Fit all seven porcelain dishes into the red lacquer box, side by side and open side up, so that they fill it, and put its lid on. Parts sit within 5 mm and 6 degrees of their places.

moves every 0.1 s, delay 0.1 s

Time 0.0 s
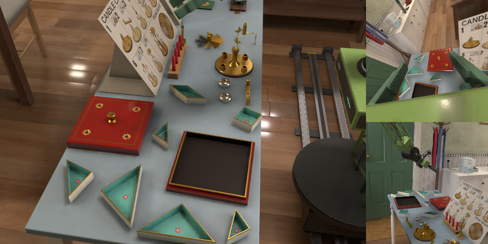C544 R492604460417550476487523596104e624491497

hold
B500499503
B500497512
B500494524
B500490536
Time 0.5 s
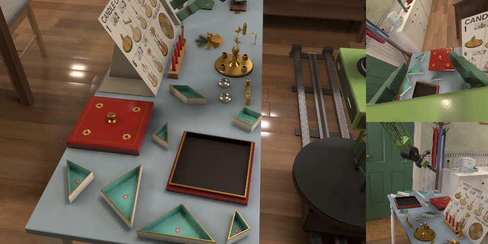C544 R493604456417550474484523596104e624491497

B499487547
B498485556
B498483563
B497482569
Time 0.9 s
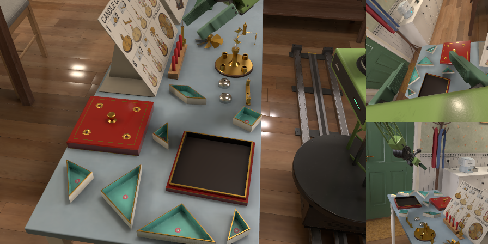C544 R504604434422550462470523592104e627491494

B496481573
B495480576
B493480576
B492481574
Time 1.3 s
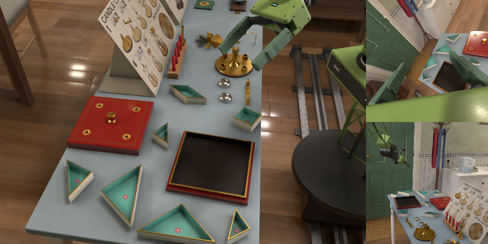C544 R528604404433550445450523583104e633492491

B492483570
B491485564
B492487556
B493489547
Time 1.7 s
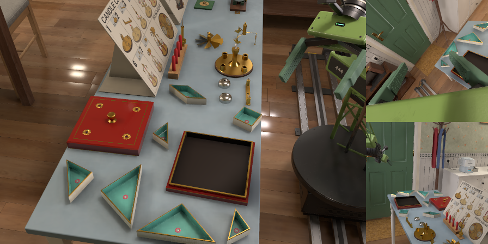C544 R558604383445550433434523571104e643492490

B494493537
B496495527
B498497515
hold
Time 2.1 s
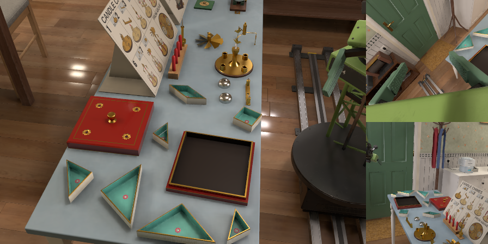C544 R574604374453550427426523564104e648491489

hold
hold
hold
R490500498499503497460
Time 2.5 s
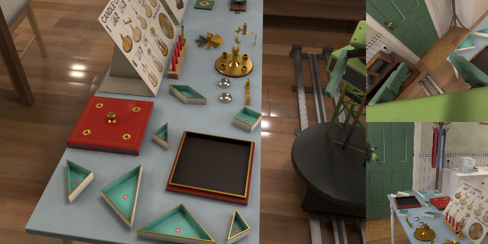C544 R575604374453550427426523563104e649491489

R478500495497507494460
R463501490494513487460
R451501487490518480460
R443502486488523476460
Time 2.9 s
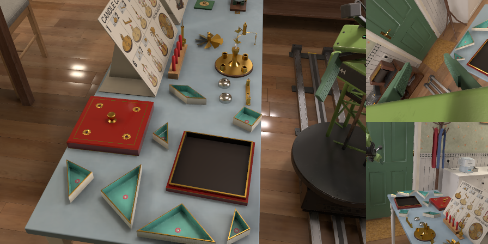C544 R563604371451552431441539571072e644493486

R445505487487525474460
R454515489487526472464
R461527492489525471500
R472531493491523474500
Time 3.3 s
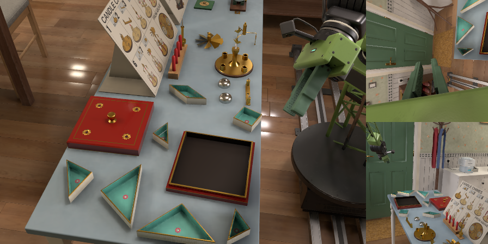C544 R540609366449561439492567574015e632498476

R480530496493520477500
R484528498494519479500
R487527499495517482500
R491525498496515485500
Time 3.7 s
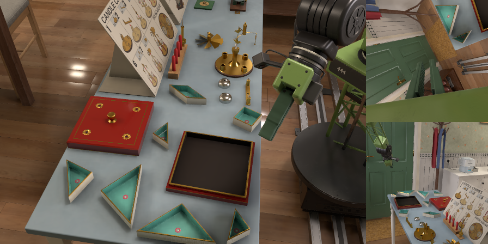C544 R531623364455572447538569561014e621505467

R493523499497515486500
R492525499497516485500
R492532499497519481500
R491539498497524477500
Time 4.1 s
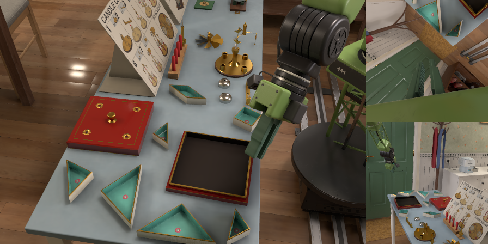C544 R528634363461579453567559545014e614510460

R491546498497528475500
R493550499498530475500
R495553499499530476500
R496556499501529477500
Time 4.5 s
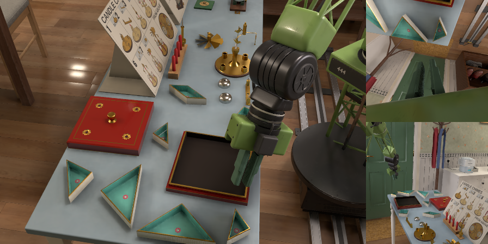C544 R524655362475590464596529506014e601521450

R497552500502525480500
R499544501502518485500
R500529501502511491500
R500517500501506495500
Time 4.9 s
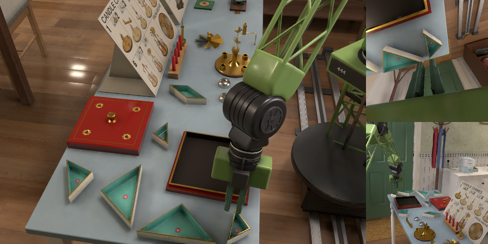C544 R524676362490596473596502474014e589534440

R501507500
hold
hold
hold
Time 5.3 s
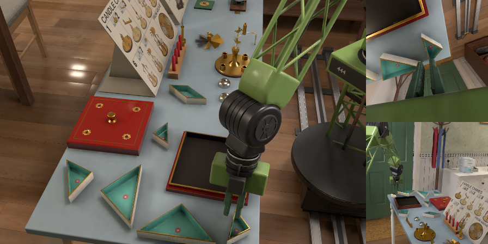C544 R524679362492596473596500470014e586537438

hold
R500504500
R500509500
R501514500
R503517500501500500500
R503518500
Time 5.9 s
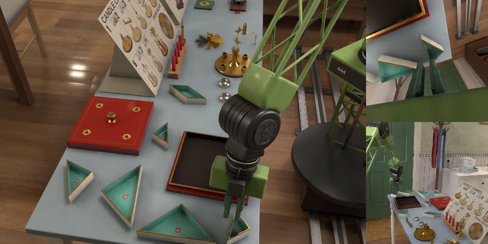C544 R524683362492596473596500471014e585539437

R501516500
R500510500
R500505500
R500502500
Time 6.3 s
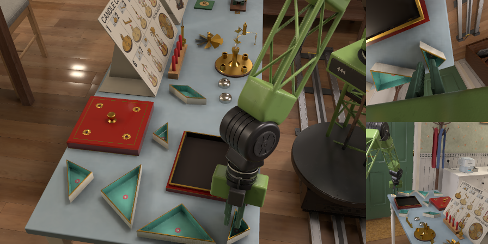C544 R524689362492596474596500470014e583542434

hold
hold
hold
R500500500500500500486
hold
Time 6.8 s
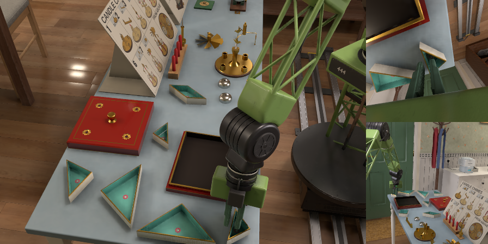C544 R524690362492596474596500471014e583543434

hold
hold
hold
hold
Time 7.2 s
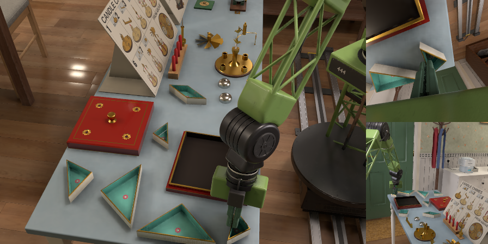C544 R524690362492596474596500470002e583543434

R500497500
R500492500
R499482503500502500500
R498469507500505500500
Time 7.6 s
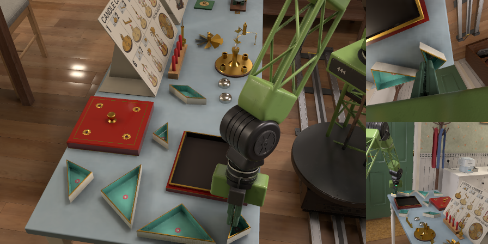C544 R524687362492596474595500470002e584542435

R496464518500511500500
R493472534500518500500
R490485543500523500500
R490494546500527500500
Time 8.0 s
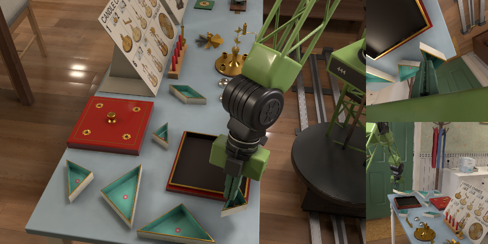C544 R522674373486596476587500451002e588532444

R491499544500527500500
R491499541500526500500
R491500539501525500500
R492500538501525500500
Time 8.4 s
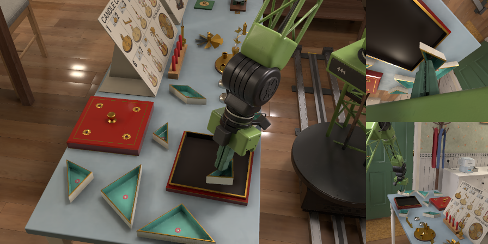C544 R518674392478596483560499420002e589526453

R492500539501526500500
R492500540501527500500
R491500543500528500500
R490500546500528500500
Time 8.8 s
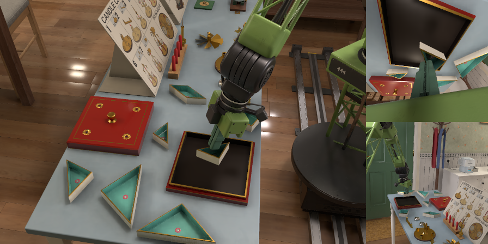C544 R514674410473596493524500403002e589523459

R490504546500526500500
R491508544501523500500
R494513534501517500500
R496516520500512500500
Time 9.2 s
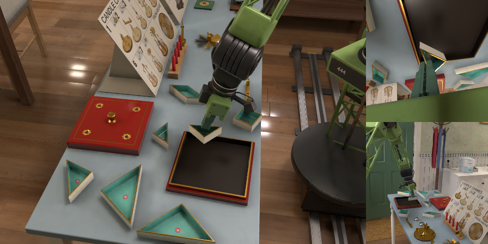C544 R510676430473596503487500401002e585522466

R498513509500507500500
R499508504
hold
hold
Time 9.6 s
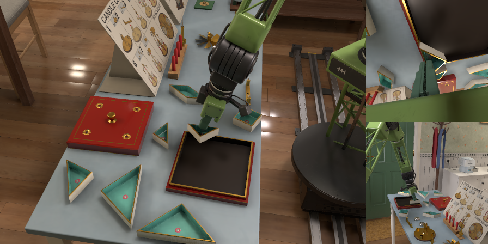C544 R509681434473596506479500402002e581525466

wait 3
R501501499
R501503499
R500505499
R500505499
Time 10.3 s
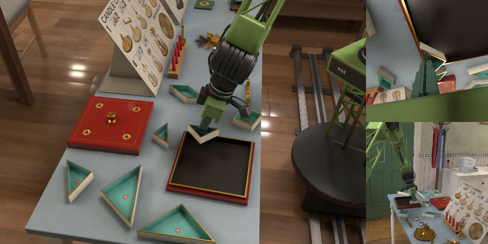C544 R510682433473596506479500402002e581525466

R500505500
R500505501
R500506501
R500505501
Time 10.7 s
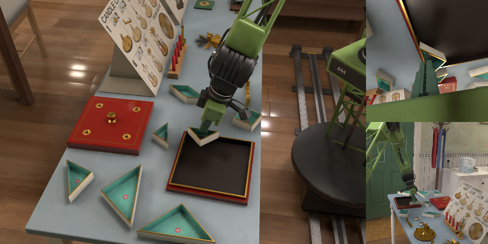C544 R509684433473596506479500402002e579527465

R500505501
R500505501
R500505501
R500505501
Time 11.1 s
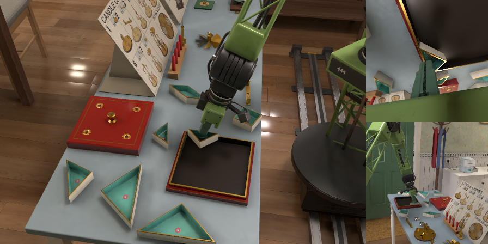C544 R510687434473596506479500402002e578528464

R500505500
R500504500
R500500500
hold
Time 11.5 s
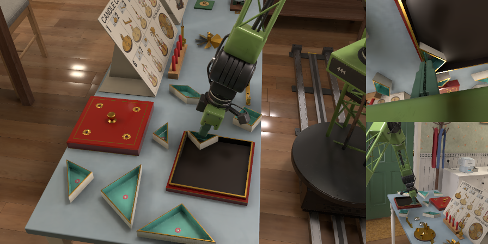C544 R509688434473596506479500402002e577529464

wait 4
R500500500500500500510
R500500500500500500508
hold
hold
